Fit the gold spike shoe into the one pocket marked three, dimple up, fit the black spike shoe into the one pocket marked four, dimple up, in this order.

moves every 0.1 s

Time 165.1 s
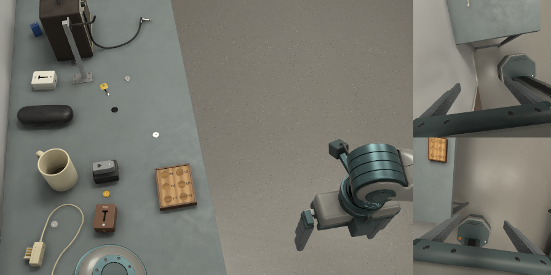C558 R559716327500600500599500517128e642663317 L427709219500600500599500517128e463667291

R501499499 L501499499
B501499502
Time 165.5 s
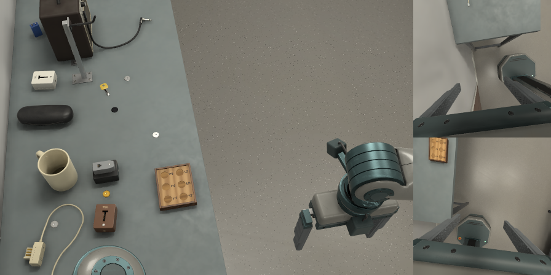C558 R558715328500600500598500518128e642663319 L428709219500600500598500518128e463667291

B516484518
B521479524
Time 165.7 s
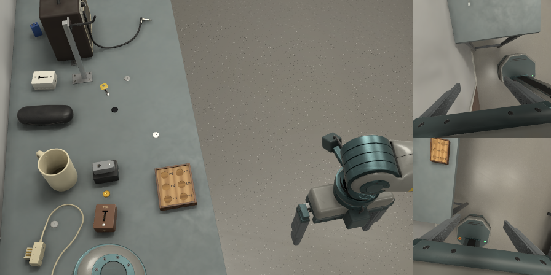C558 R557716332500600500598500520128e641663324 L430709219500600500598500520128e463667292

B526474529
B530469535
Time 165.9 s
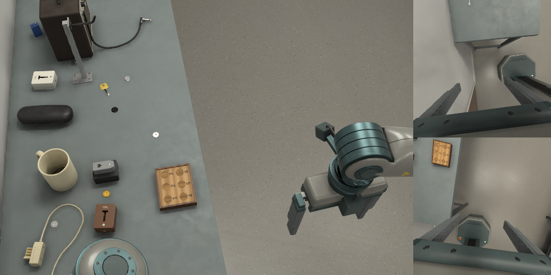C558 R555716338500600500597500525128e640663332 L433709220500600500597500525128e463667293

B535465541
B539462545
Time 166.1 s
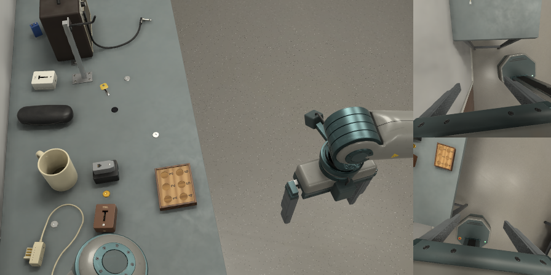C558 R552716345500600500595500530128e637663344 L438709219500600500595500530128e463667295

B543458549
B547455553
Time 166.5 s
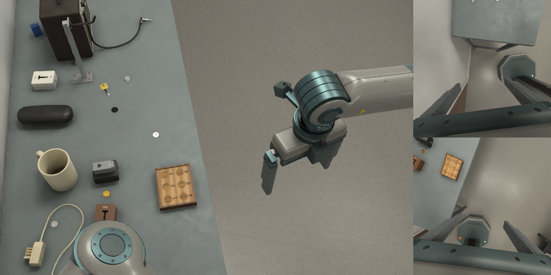C558 R543716364500600500590500545128e627663374 L448709222500600500589500545128e462667300

B554449561
B556447563
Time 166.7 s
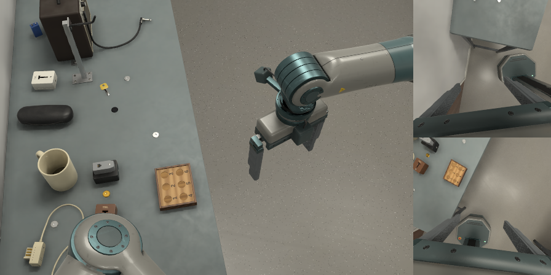C558 R536716373500600500585500552128e619663391 L454709224500600500585500552128e461667303

B556447564
B556447563
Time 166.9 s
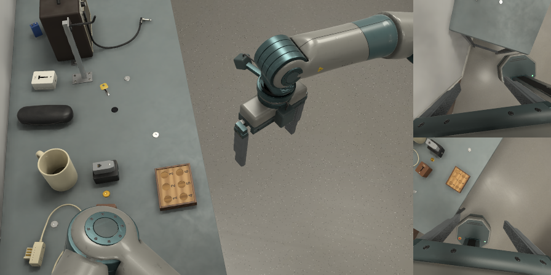C558 R528716383500600500580500560128e609663408 L460709227500600500580500560128e460667306

B556448563
B555448562
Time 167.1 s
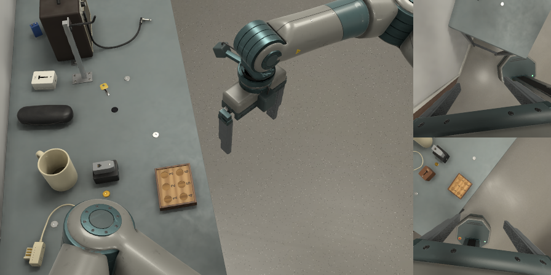C558 R519716391500600500574500567128e597663424 L466709230500600500574500567128e458667308

B553449561
B551451558
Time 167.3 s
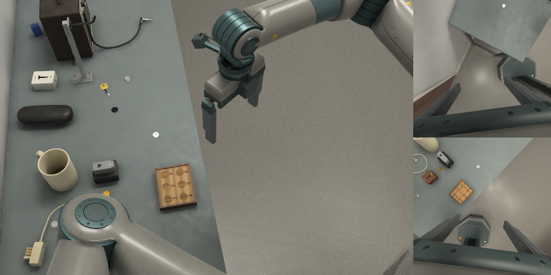C558 R512716397500600500570500571128e585663438 L469709232500600500570500571128e456667311

B549454555
B546456552
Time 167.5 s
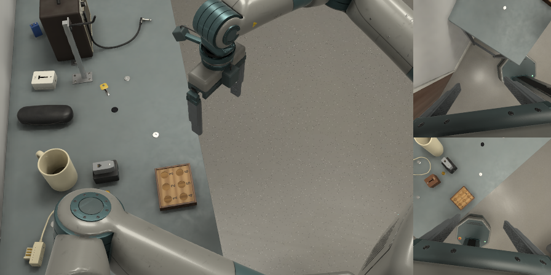C558 R504716403500600500564500577128e573663450 L474709236500600500564500577128e455667313

B542459548
B538463544
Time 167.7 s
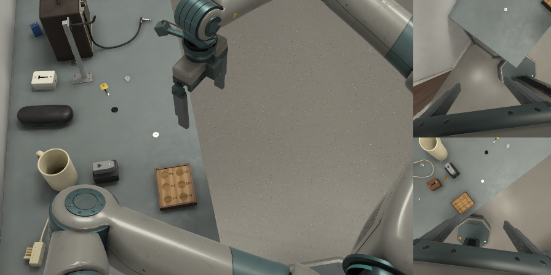C558 R493716409500600500557500582128e561663460 L478709240500600500557500582128e453667315

B534467539
B529471534
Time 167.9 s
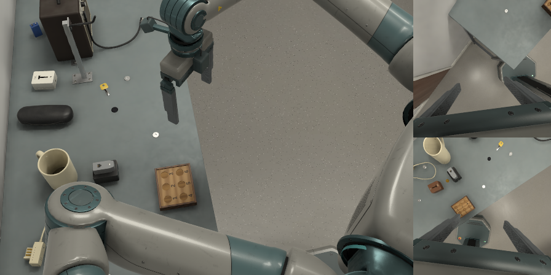C558 R487716413500600500553500585128e551663467 L481709243500600500553500585128e451667316

B524476528
B519481522
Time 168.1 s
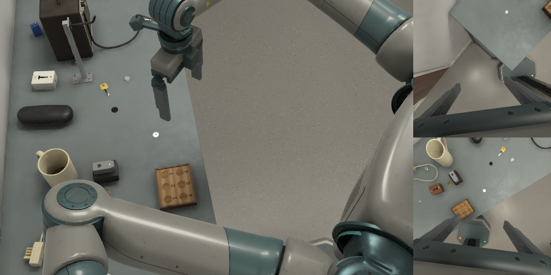C558 R482716415500600500549500587128e544663472 L483709245500600500549500587128e450667317

B514486516
B508491510
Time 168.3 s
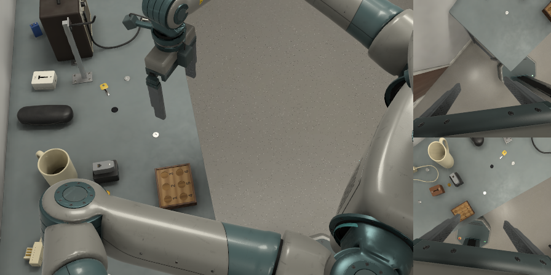C558 R479716416500600500548500588128e539663475 L484709246500600500548500588128e449667317

hold
hold
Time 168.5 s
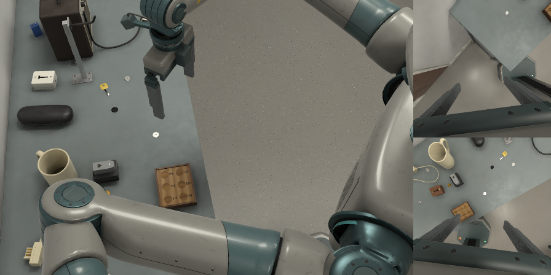C558 R479716416500600500547500588128e538663476 L484709246500600500547500588128e449667317

hold
hold
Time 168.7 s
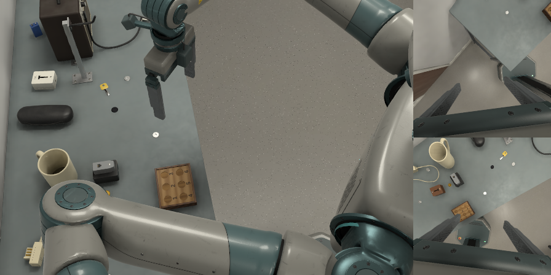C558 R479716415500600500547500588128e538663476 L484709245500600500547500588128e449667317

hold
hold
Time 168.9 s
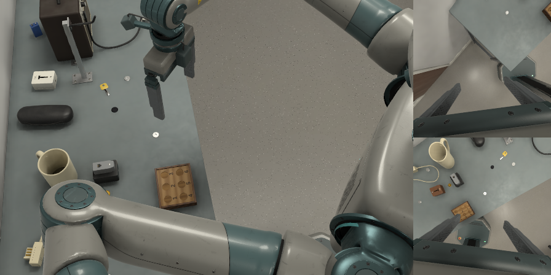C558 R479716416500600500547500588128e538663476 L484709246500600500547500588128e449667318

hold
hold
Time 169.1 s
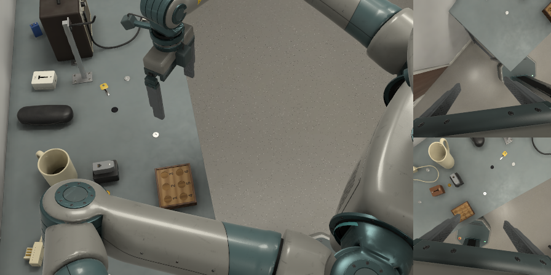C558 R479716416500600500547500588128e538663476 L484709246500600500547500588128e449667318

R501500499
R496503496500498501500
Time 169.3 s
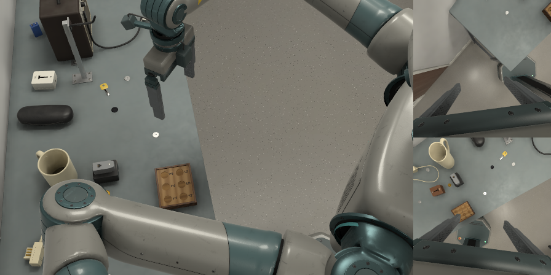C558 R479716416500600500547500588128e538663476 L484709246500600500547500588128e449667318

R489508492500496503496
R478515484501492506500
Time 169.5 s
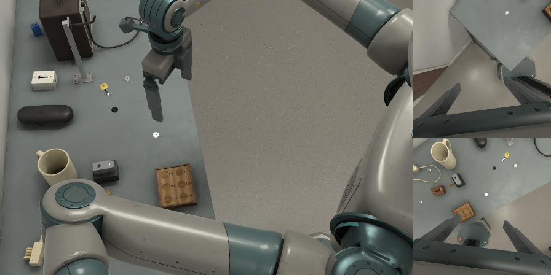C558 R477717414499600500545501589124e537663475 L484709246500600500547500588128e449667318

R467522477502488509475
R459528470502485511500
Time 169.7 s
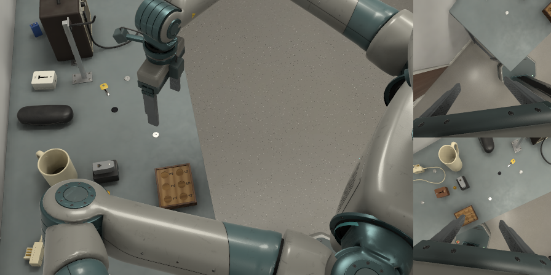C558 R471721410494600501539502592102e534665472 L484709246500600500547500588128e449667318

R453532466502484512479
R451533464502483513500
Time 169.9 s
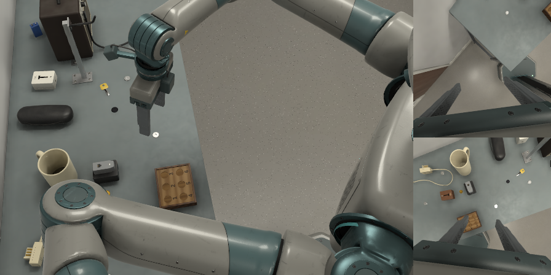C558 R463727405487599501530503595080e530668468 L484709246500600500547500588128e449667318

R450534464502482513479
R450534463502482514500
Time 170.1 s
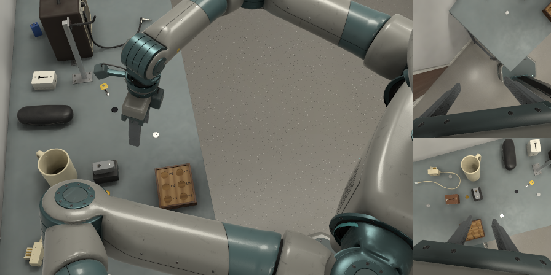C558 R455733399481598501519503598059e525672463 L484709246500600500547500588128e449667318

R451534464501482514478
R452537465501482514500
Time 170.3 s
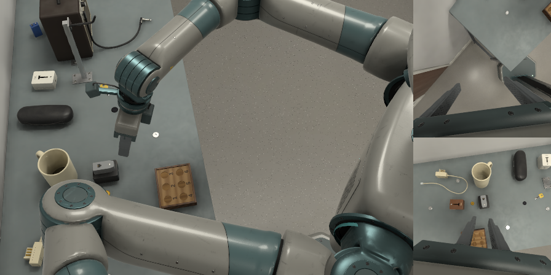C558 R446738392474596499509504600036e522676458 L484709246500600500547500588128e449667318

R454539466501482514494
R458545469502482514500
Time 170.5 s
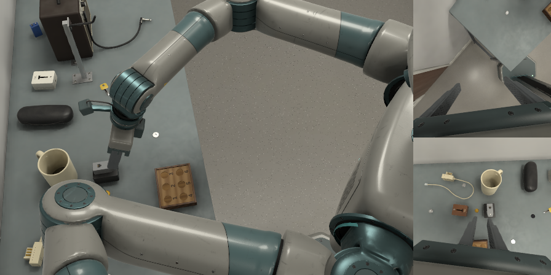C558 R439745387467594496499503600030e519680453 L484709246500600500547500588128e449667318

R464549473502483514500
R474554480502486512500
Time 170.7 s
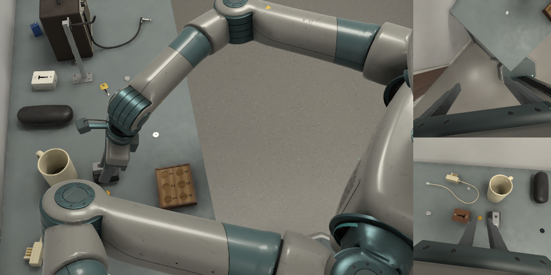C558 R433754382461592494489501599030e517686449 L484709246500600500547500588128e449667318

R482553487501489510500
R491545493
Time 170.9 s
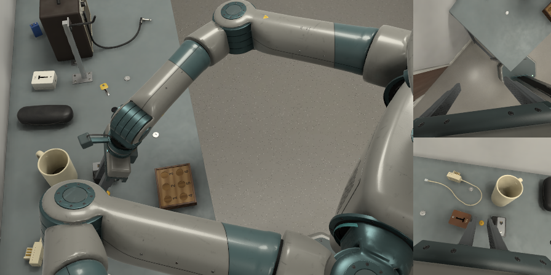C558 R430763380457590493483500598030e517692447 L484709246500600500547500588128e449667318

R497533498
R500518500
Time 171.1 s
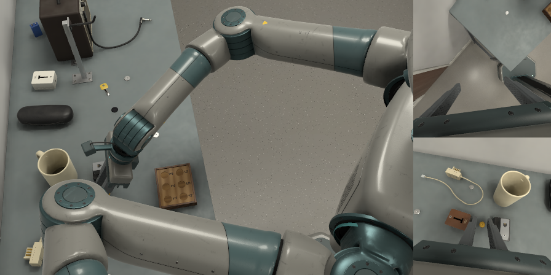C558 R429768380456589492481500598030e517696446 L484709246500600500547500588128e449667318

hold
hold
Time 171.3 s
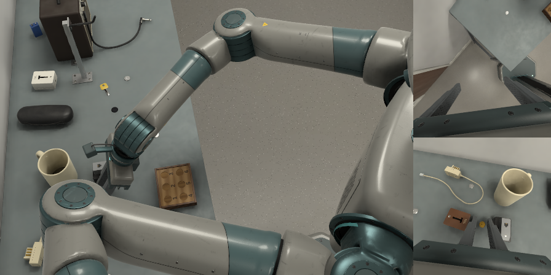C558 R429769380455589492481500598030e518697446 L484709246500600500547500588128e449667318

hold
R502499500
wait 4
R502498501
hold
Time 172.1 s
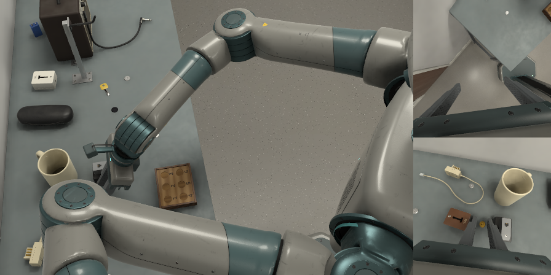C558 R429770380455589492481500598030e518697446 L484709246500600500547500588128e449667318

hold
hold
hold
